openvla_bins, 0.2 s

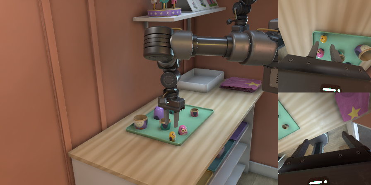R 568 -262 1566, 5 94 34, 73 -27 63, 110. L 142 135 1213, 6 94 34, -75 -19 64, 37. Camera 633, -5 -94 -34

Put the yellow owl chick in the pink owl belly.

128 128 128 128 128 128 255 130 140 132 128 130 129 87
